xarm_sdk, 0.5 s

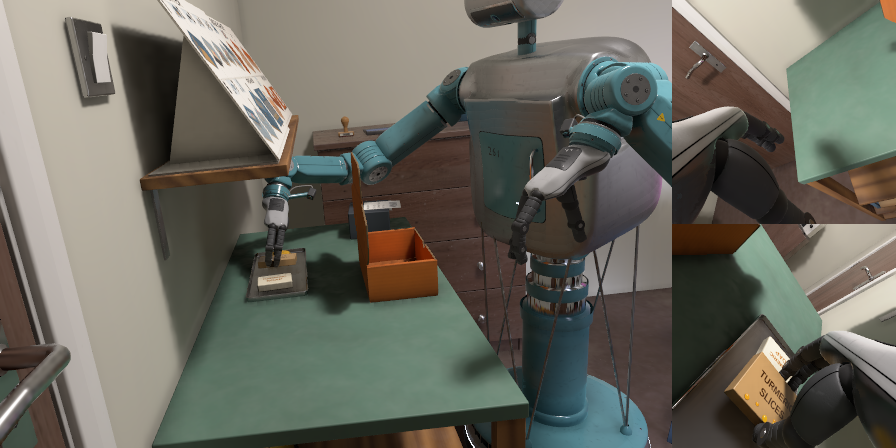R 662 -198 802, 24 3 -97, 36 93 11, 49, tips 16 14 124, 21 78 125, 4 78 125. L 419 382 941, 0 0 -100, -100 0 0, 96, tips 15 12 123, 21 -106 124, 4 -106 125. Base. Camera 959 908 1205, -37 -89 -28, -91 41 -9
right.set_servo_cartesian([661.9, -197.8, 802.1, 173.4, 12.1, 157.3])
right.set_gripper_position(435)
right.move_thumb(15.7, 14.0, 124.4)
right.move_index(21.0, 78.1, 125.1)
right.move_middle(3.9, 78.3, 125.4)
left.set_servo_cartesian([419.5, 382.0, 941.1, -180.0, 0.0, -90.0])
left.set_gripper_position(850)
left.move_thumb(15.1, 12.0, 123.1)
left.move_index(21.2, -105.6, 124.2)
left.move_middle(4.1, -106.2, 125.3)
base.move(0.0, 0.0, 0.0)

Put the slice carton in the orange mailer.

right.set_servo_cartesian([662.0, -198.5, 815.4, 164.3, 12.2, 157.3])
right.set_gripper_position(306)
right.move_thumb(16.6, 32.7, 121.4)
right.move_index(20.8, 65.8, 123.2)
right.move_middle(4.1, 71.0, 123.3)
left.set_servo_cartesian([419.6, 382.0, 941.0, -180.0, 0.0, -90.0])
base.move(-0.3, 0.0, 0.0)
